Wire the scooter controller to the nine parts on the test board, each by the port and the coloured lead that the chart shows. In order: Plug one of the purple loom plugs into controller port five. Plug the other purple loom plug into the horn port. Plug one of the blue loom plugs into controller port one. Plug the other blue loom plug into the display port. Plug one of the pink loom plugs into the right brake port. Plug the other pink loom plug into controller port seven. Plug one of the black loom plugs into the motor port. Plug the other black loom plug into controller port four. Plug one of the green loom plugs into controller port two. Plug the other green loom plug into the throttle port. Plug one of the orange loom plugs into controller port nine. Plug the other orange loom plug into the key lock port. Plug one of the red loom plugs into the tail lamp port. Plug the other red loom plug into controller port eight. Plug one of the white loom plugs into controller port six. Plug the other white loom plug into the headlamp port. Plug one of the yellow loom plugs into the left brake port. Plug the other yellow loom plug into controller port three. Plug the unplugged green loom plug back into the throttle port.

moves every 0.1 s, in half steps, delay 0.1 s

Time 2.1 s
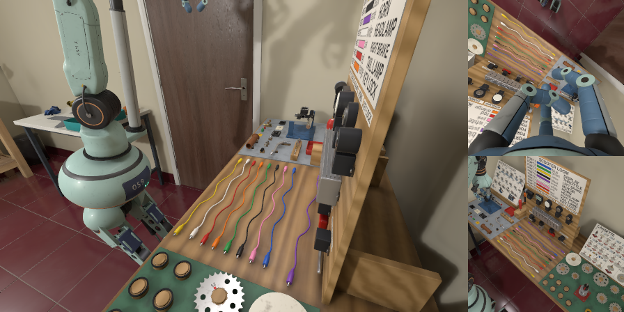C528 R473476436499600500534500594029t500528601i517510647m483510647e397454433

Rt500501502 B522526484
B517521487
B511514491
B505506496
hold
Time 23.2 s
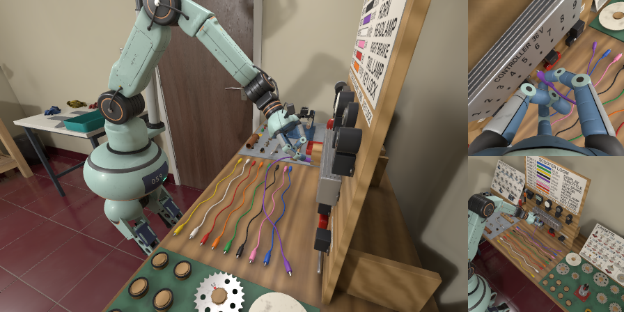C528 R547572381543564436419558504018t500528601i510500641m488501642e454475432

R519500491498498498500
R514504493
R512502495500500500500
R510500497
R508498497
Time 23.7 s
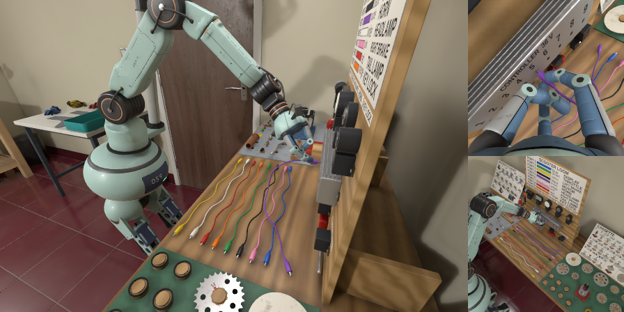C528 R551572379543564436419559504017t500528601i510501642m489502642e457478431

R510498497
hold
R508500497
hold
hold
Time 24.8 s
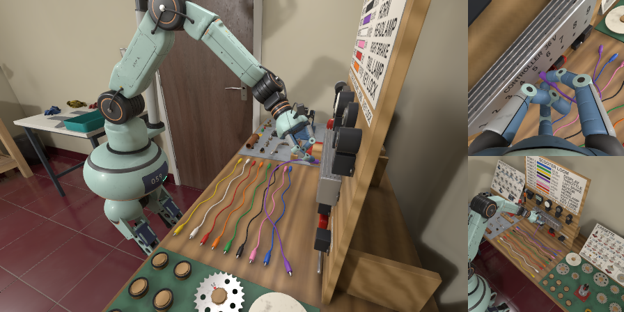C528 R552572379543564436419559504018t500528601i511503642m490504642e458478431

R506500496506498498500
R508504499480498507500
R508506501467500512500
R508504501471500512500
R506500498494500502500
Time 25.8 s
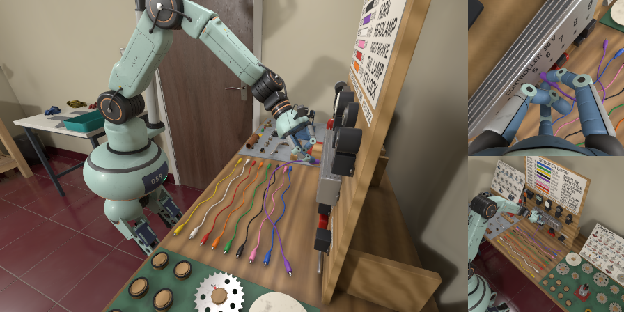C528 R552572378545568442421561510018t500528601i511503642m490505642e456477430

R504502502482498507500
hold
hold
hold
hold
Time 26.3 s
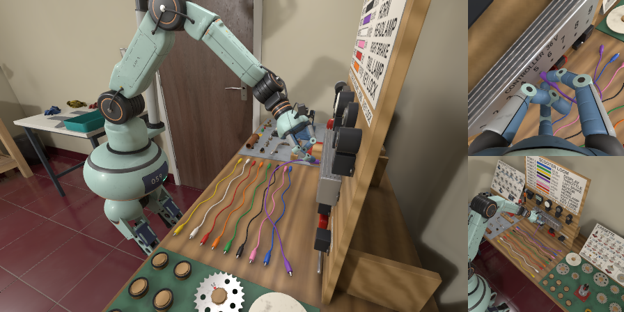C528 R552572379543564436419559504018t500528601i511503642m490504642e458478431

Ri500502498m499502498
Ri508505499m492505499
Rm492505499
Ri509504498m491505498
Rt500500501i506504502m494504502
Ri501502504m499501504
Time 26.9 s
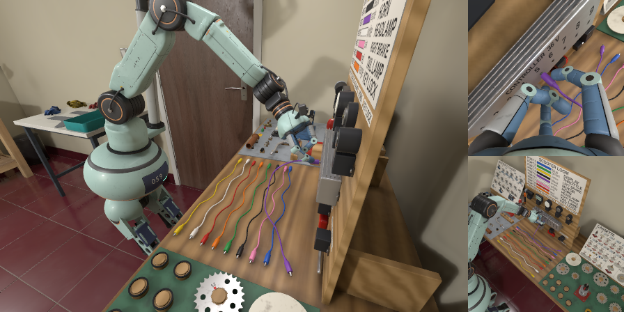C528 R553572379543564436419559504030t500528601i519508640m482509640e458478431

Rt500500502i495500503m504498503
Ri495500503m505498503
Ri497500502m502499502
Rm500501502
hold
Rm500500501
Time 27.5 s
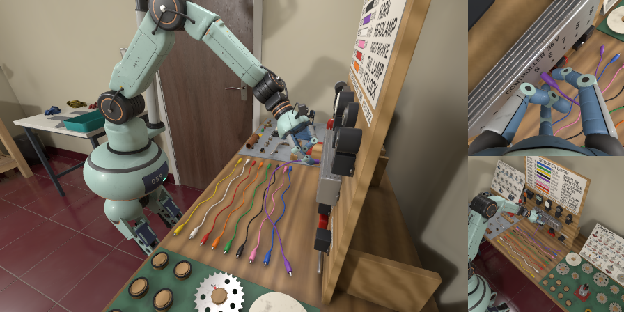C528 R553572379544564436419559504029t500528603i517510646m483510646e458478431

R498500500
R486500505498492496500
R474498508496484494500
R478498507498488496500
hold
hold
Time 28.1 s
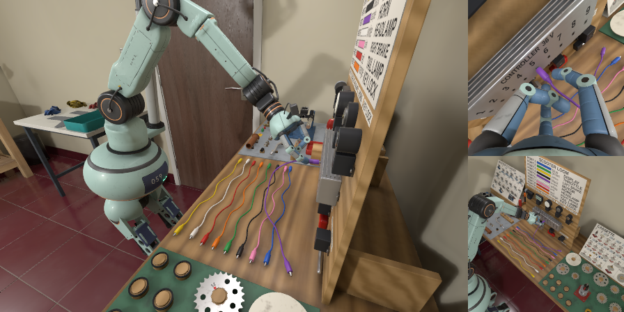C528 R549572380550561439421561496029t500528603i517510646m483509647e454475431

hold
Ri492495501m508495500
Ri482490490m518490490
Ri482490490m518490490
Ri484491489m517490488
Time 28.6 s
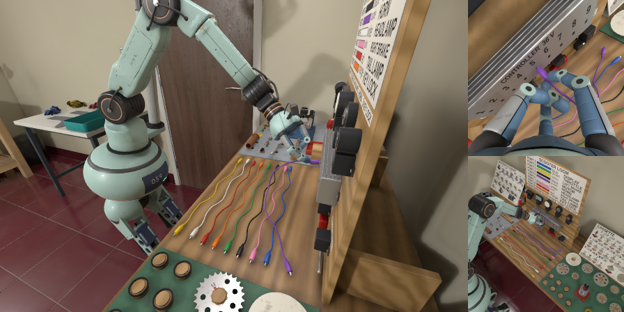C528 R549572380550561439421561496015t500528603i508504644m492504644e454475431

Ri483492487m518493487
Ri482494488
Rt500500499m518495488
Rt500500497
Rt500500498
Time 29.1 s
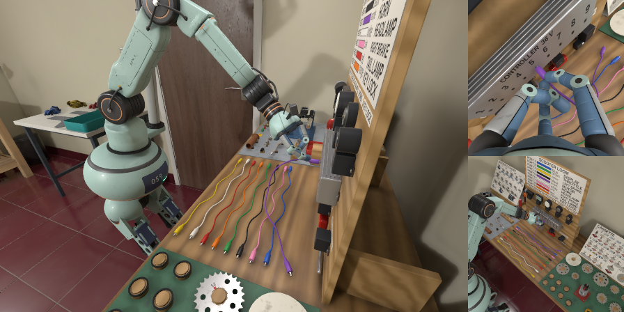C528 R549572380550561439421561496014t500528602i508501642m492501642e454475431

hold
hold
R508500495
R514498495
R520498493
R526498492
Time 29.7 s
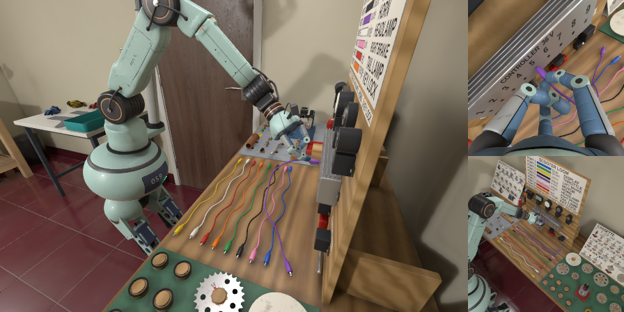C528 R549572380550562439421561497015t500528601i508503643m492503643e455475431

R527500490
R526498492
R523498490
R521498491
hold
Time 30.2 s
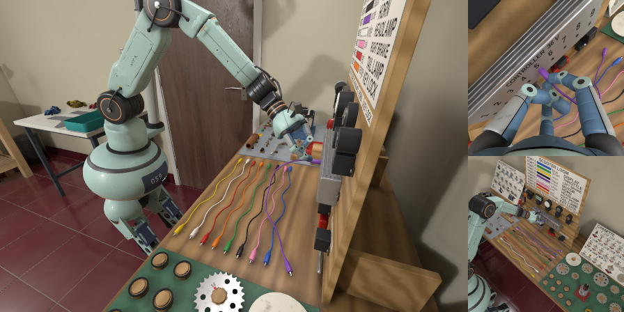C528 R551571380549562439420560497018t500528601i508508643m492508643e456477431

R515502491
R502506496t500500501
R490508499
R490506501
Rt500500501
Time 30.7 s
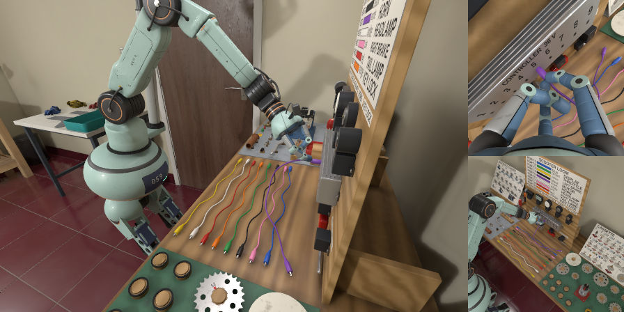C528 R550572380550562439421561496014t500528601i508501642m492501642e455476431

Ri482497489m518497489
Rt500500499
Rt500500498i501502499m499502499
Ri509505499m491505499
hold
Rt500500501i509505499m491505499
Ri507506503m493506503
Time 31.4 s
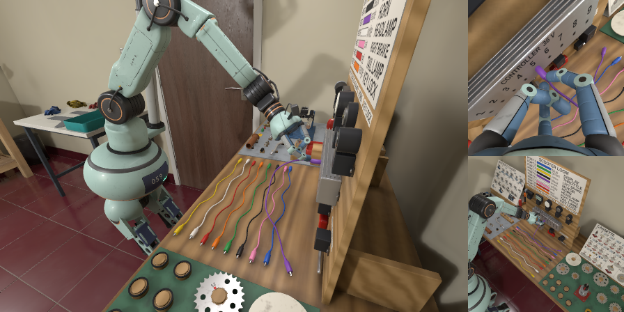C528 R550572380550561439421561496021t500528600i513503641m487504641e455475431

Rt500500502i502504505m498504505
Ri498502504m502502504
Ri498501503m502501503
hold
hold
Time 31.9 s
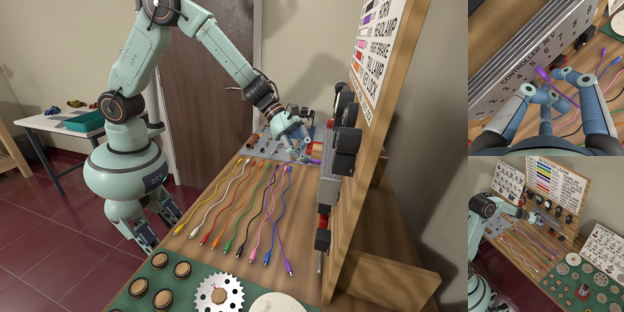C528 R550572380550561439421561496029t500528602i517509646m483509646e455475431

hold
R487486513
R472472526
R454468533502504498500
R441470524504510496500
R433476491507518491500
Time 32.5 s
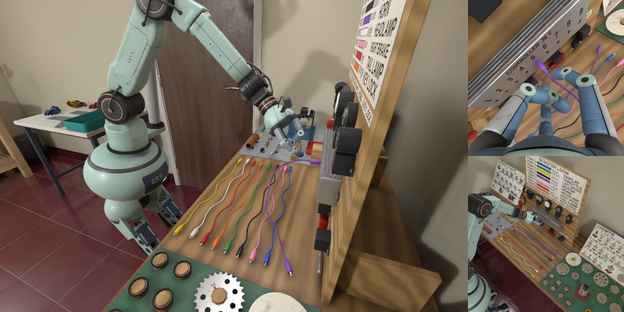C528 R544567385550561439421562497029t500528602i517509646m483509646e449471434

R428482451511528487500
R434486418515536485500
R443492402517542481500
R461520398517544481500
R479552399519544481500
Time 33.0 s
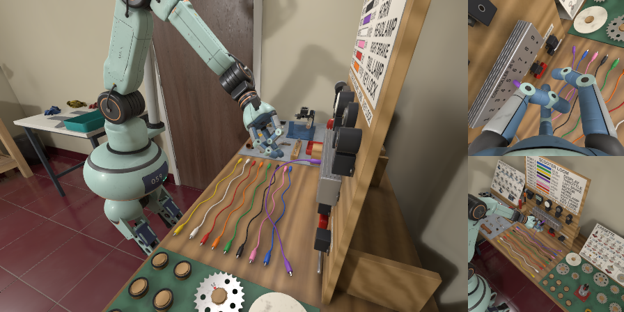C528 R526562370541562433433571524029t500528602i517509646m483509646e439465431

R496578406519544481500
R504592414517546479500
R509600425515544479500
R512604437515540481500
R513602451511528487500
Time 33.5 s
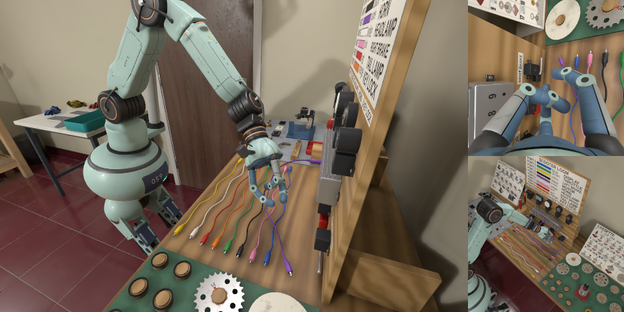C528 R523583346525567430466574558029t500528602i517509646m483509646e454479417

R512594467507516491500
R507574489504508496500
R504556504
R502528506
hold
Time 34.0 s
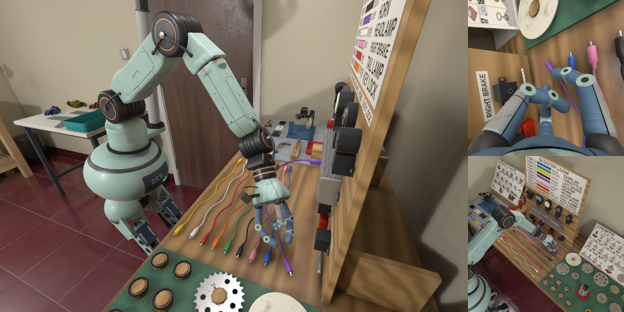C528 R525606338519570431481571567029t500528602i517509646m483509646e465495409

hold
hold
R507504487500506500500
R512510475500512500500
R514514471500514500500
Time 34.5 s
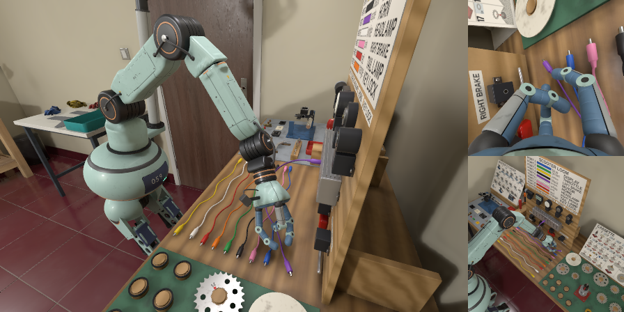C528 R526607338518570431482572567029t500528602i517509646m483509646e466497409

R512514473500514500500
R508518477498514500500
R509520481498512500500
R507516489500508500500
R506510498500502498500
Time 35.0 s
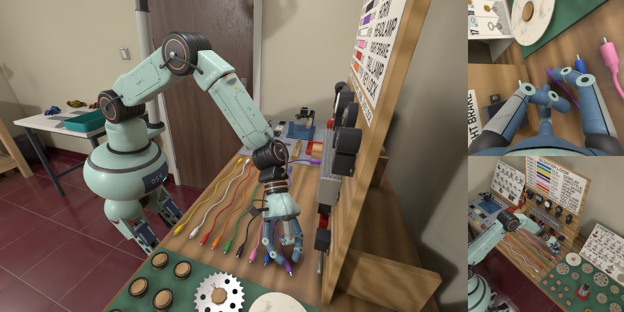C528 R528612331509570429491572569029t500528602i517509646m483509646e470506406

R508504501500490498500
R510504501500484500500
R504506500500488500500i499501500
R498512500i498501500
R496514500i499501500
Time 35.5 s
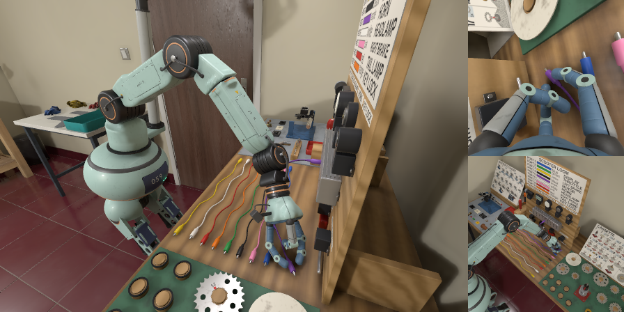C528 R530614330514570430487572568029t500528602i517509646m483509646e470507405

R498516500
Ri501503501m501502501
Ri502507503m502506502
Ri502511504m502510503
R500510496i502514504m502514503
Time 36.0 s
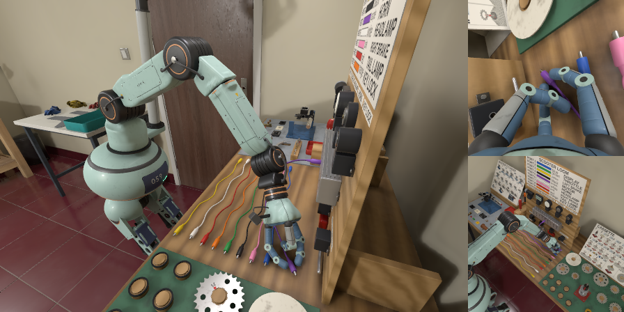C528 R530616331514570430487572568026t500528603i516506645m483506646e470508405

Ri503517504m502517503
Ri503519504m501519502
hold
Ri489494498m510494498
Ri482489490m518489490
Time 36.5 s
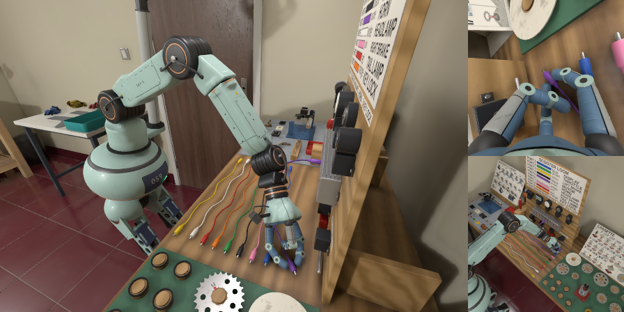C528 R530614330514569429487572568028t500528602i516510647m484510647e470508405

hold
Ri488497493m512497493
Ri488500494m512501495
hold
Rt500500499i487499494
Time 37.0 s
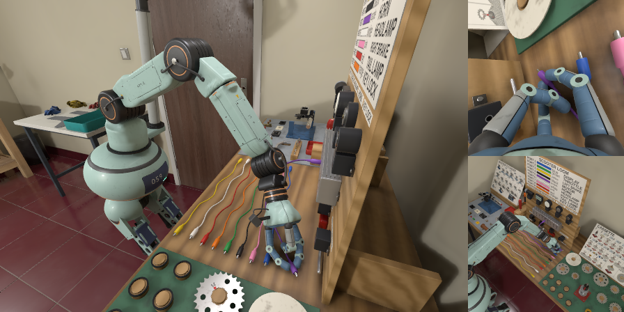C528 R530617330514570430486572568018t500528603i512500644m488500644e470509404

Rt500500498i487497493
hold
Ri486496492
hold
hold
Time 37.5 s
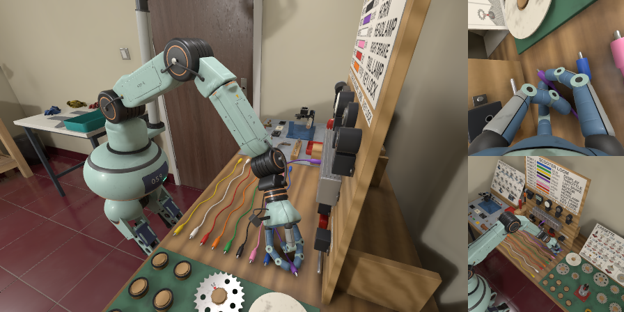C528 R530617330514570430486572568018t500528601i512500644m488500644e470509404

Rt500500502i485499494m514498494
Ri479498488m520496488
hold
hold
Rt500500499
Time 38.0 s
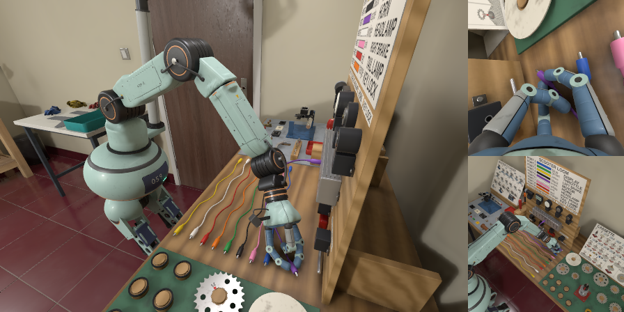C528 R530617330514570430486572568018t500528602i511499643m488500644e470509404

Rt500500498i480498489
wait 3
R498486506
R497470510
R493450517496496504500
R491434519493490511500
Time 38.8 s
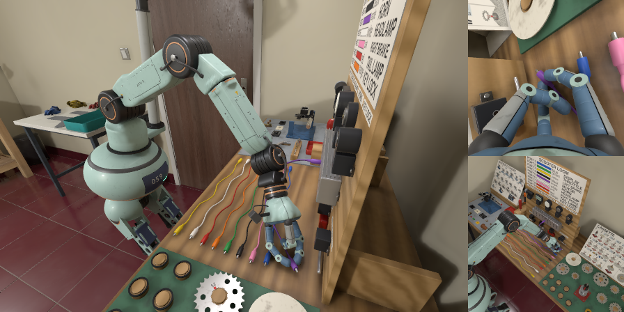C528 R529614331514570430487572568018t500528600i511499643m488500644e470506405

R489420519483480521500
R487414517476472532500
R487416517473468540500
R487422519471468544500
R490424525469468548500
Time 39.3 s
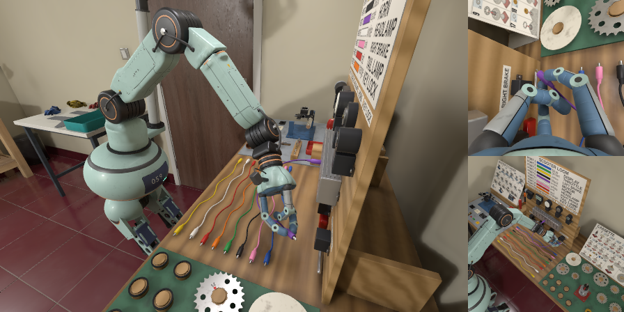C528 R526592336514561422457575550018t500528600i511499643m488500644e463491413

R492424529469468548500
R496426536469468548500
R501428540467468546500
R511432539467470544500
R523430539465472544500
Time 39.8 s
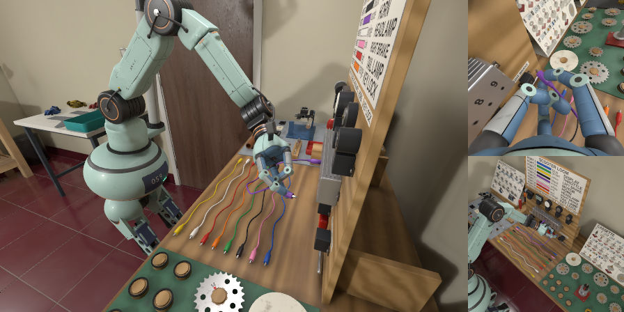C528 R525570345517543411417554510018t500528600i511499643m488500644e458481422

R529426540463474543500
R531424540465476538500
R533426538472482524500
R534436532480488507500
R537458518490494501500
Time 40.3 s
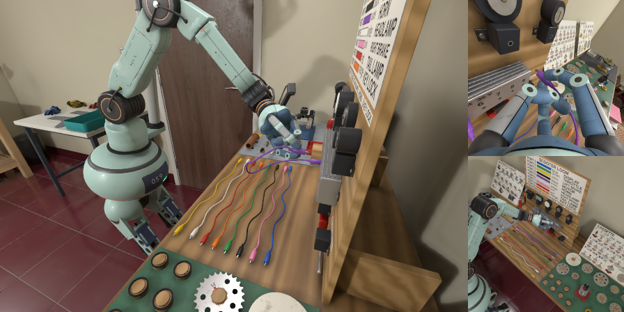C528 R533550356526522406404519478018t500528600i511499643m488500644e455476429

R536478502
R522494497500498498500
R506500498
hold
hold
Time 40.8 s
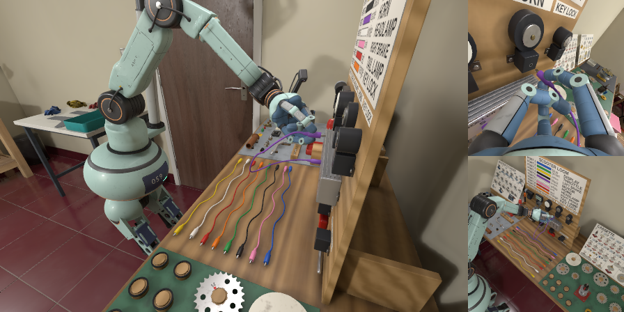C528 R540543357529518406405518475018t500528600i511499643m488500644e456477430

hold
hold
R510498497500500502500
R520498495500500504500
R520502493
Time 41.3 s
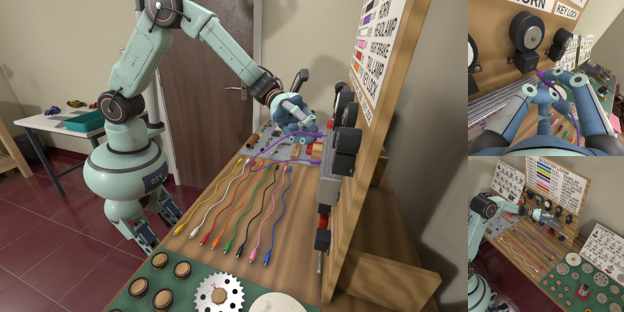C528 R541543357529519406405518475018t500528600i511499643m488500644e456477430

R513504491
R510502493
R508500497
hold
hold
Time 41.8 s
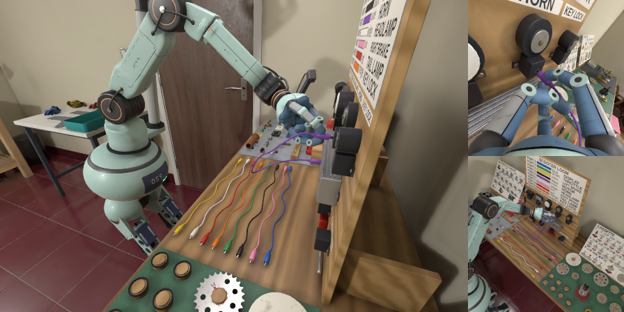C528 R544544356528519406405517475018t500528600i511499643m488500644e458479429

hold
hold
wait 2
R506500498
R508500497
R508500497
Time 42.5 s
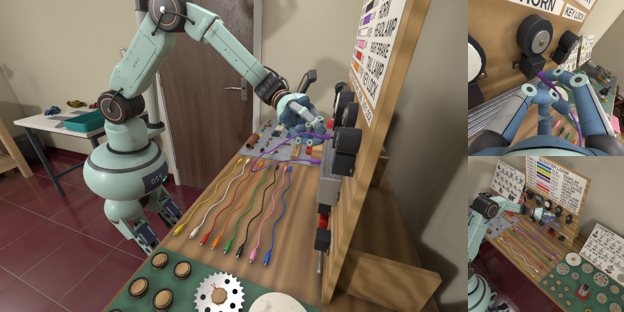C528 R544544356528519406405517475018t500528600i511499643m488500644e459479429

R508498497
hold
R506500498
hold
hold
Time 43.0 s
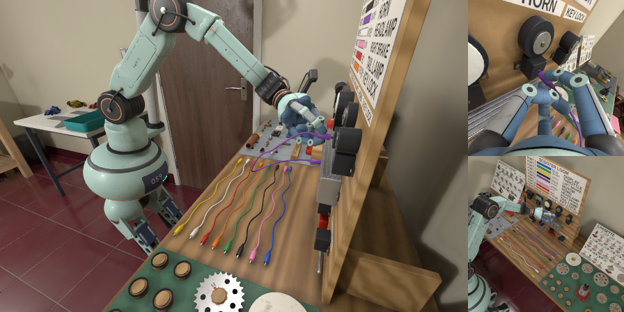C528 R545543356528519406405517475018t500528601i510500643m488501644e459480429

R508500495
R510500493
R512500493
R512500495
R512502495
hold
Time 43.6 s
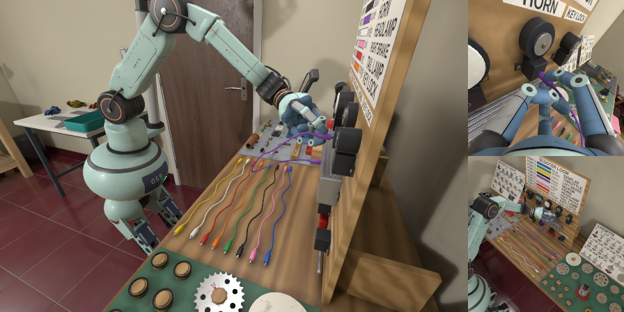C528 R545543355528519406405517475018t500528600i510501643m488503644e459480429

hold
hold
R512500493
R514500493
R514502493
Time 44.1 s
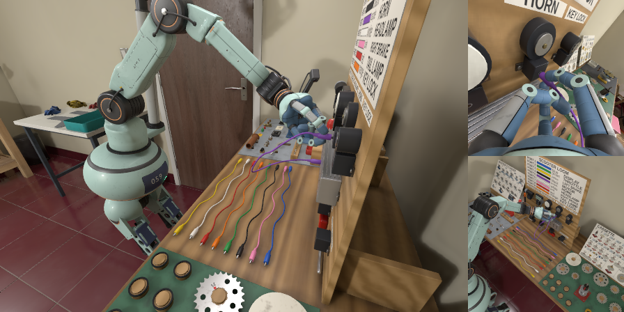C528 R546543355528519406405517475018t500528601i510501643m488504644e460480429

R513502491
R513502491
hold
R500502498
R490502501
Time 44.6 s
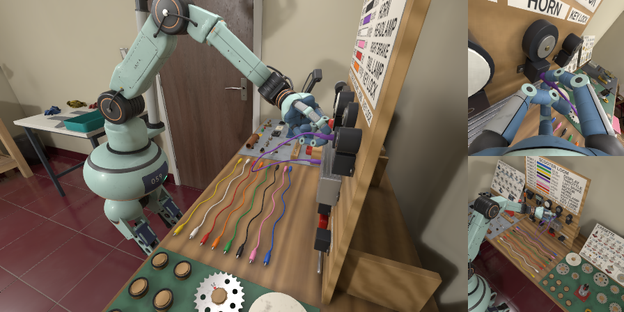C528 R547543355528519406405517475018t500528600i510500643m489505645e460481429

R492502501
hold
hold
hold
Ri501503499m501501497
Ri508505499m492505499
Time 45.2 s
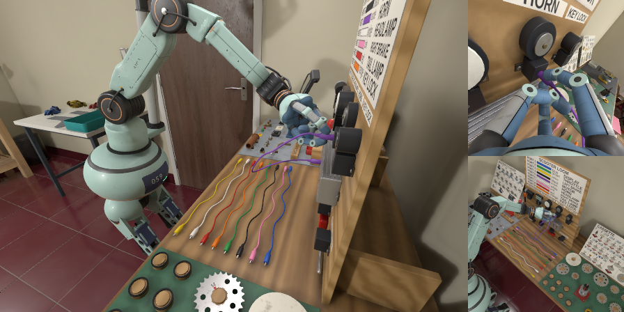C528 R546544355529519406405517475018t500528601i510497642m489501644e459480429

Ri508505499m492505499
Rt500500501i508505499m492505499
Ri508507502m495505501
Rt500500502i502507505m500503503
Ri498505504m503502503
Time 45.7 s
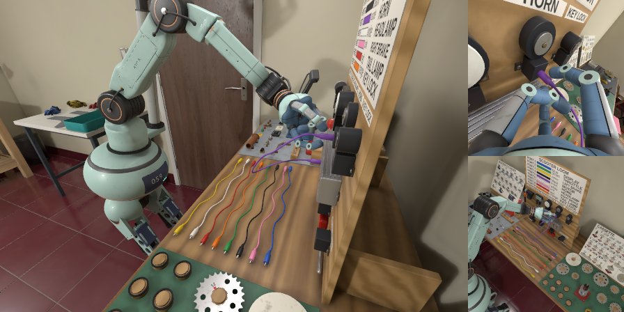C528 R545544355528519406405517475031t500528601i521504642m480508643e459480429

Ri496503503m503501503
hold
Ri498501501m501500501
hold
Rm501500500
R498500502
R495498520502498502500
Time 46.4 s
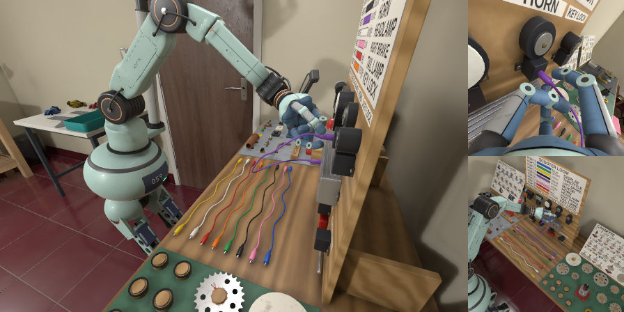C528 R545544355528519406405517475029t500528603i517509646m483509646e459480429

R495496542502496502500
R501500568508484503500
R508512584517472507500
R514522585527462508500
R513530577535456510500
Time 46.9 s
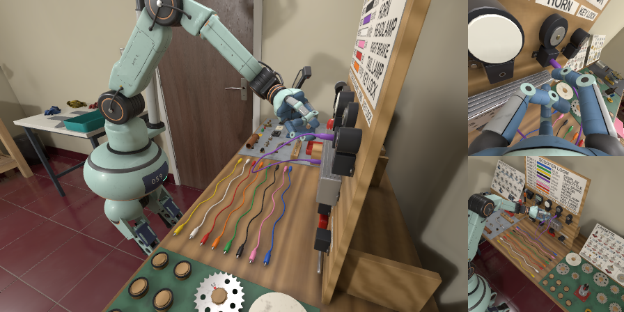C528 R546545369539526412408516464029t500528603i517509646m483509646e454474434

R505538574541452513500
R495544567543452513500
R486550563545454515500
R482554559547456517500
R486558555547458517500
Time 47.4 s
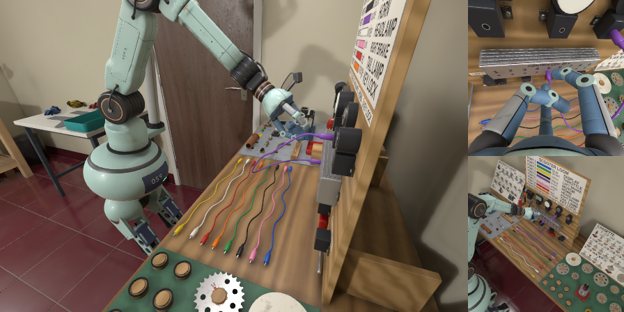C528 R547556389564557449427525437028t500528603i517509646m483509646e441466434

R491564551547460517500
R501570548549460515500
R507570544549460515500
R513572541551460515500
R511572539549460513500
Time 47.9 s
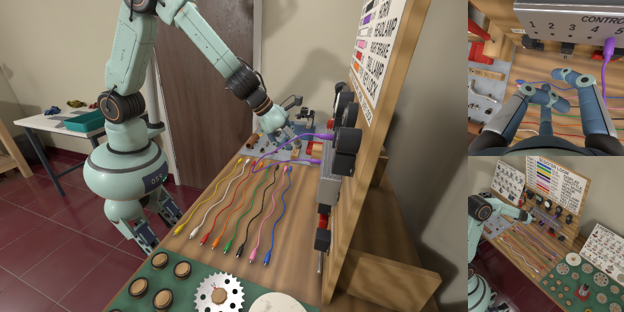C528 R547575405564577504448546428028t500528603i517509646m483509646e445470427

R503574538549462513500
R494578536547466513500
R490582531537474514500
R488584527529480512500
R493570520517490507500
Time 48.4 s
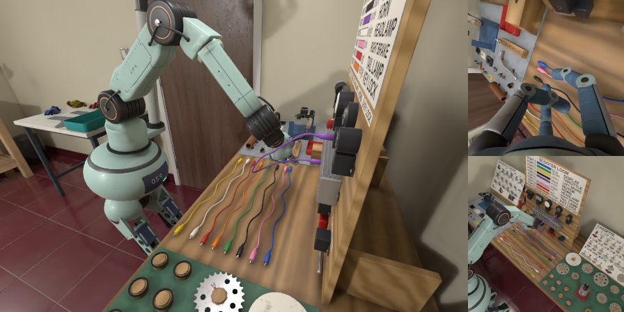C528 R546596417545572553462569438029t500528603i517509646m483509646e462490413

R499552512506496504500
R500526506
R502508502
hold
R500500500
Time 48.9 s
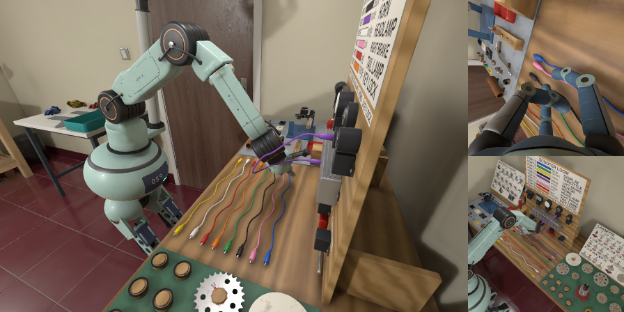C528 R546607421539570560462572441029t500528603i517509646m483509646e468500410

hold
R502500500
R510506501500496500500
R518512503500490500500
R518520503500488500500
R514524503500488500500
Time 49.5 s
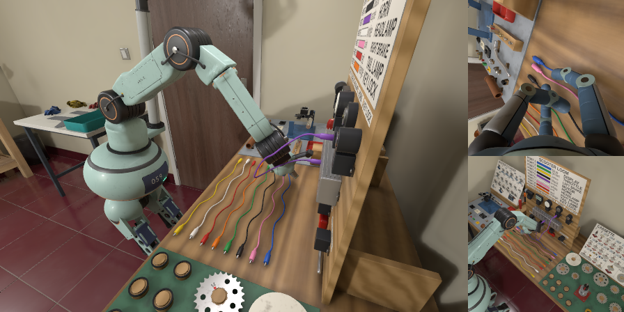C528 R548609421536570562465572440029t500528603i517509646m483509646e470503410

R510524501
R504524500
R500518502
R502510504
R505504514
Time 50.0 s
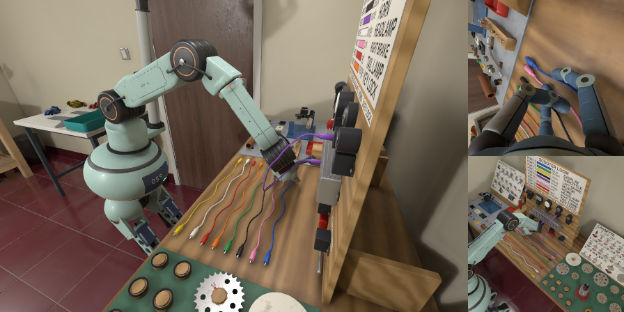C528 R550615422534570563468572438028t500528603i517509646m483509646e473509409

R507502522
R510500525
R510500525
R510500525
R510500523
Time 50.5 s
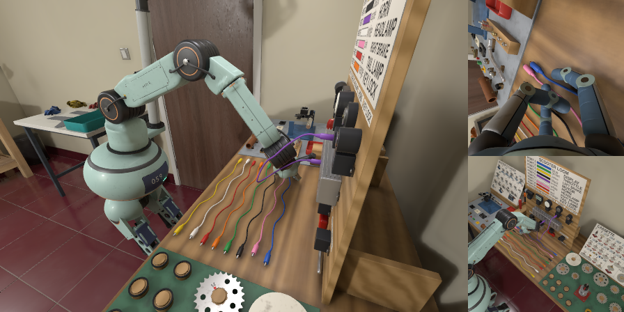C528 R552615427534570563468572438028t500528603i517509646m484509646e474510412

R510500523
R508500524
R508500526
R510502523
R507508514
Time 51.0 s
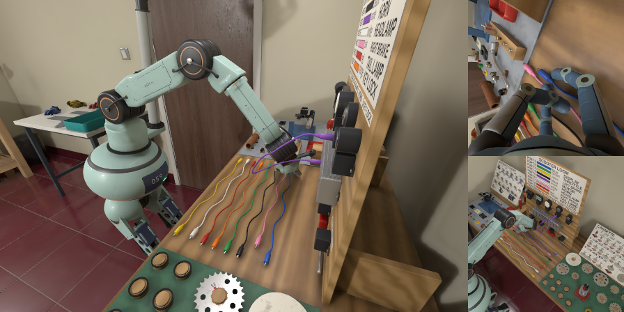C528 R555615434534570563468572438028t500528603i517509646m484509646e476509415

R502512506
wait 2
Ri499502501
Ri499503502
Ri499504502
Ri500503501m510496500
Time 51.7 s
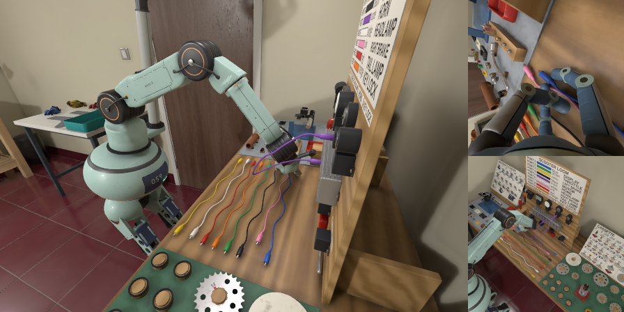C528 R555616435534570563468572438026t500528603i516508647m485507645e476510416

Ri495499500m518492490
Ri482491490m518492489
R500506502i482491490m517492488
Rm518494487
Rm520499487
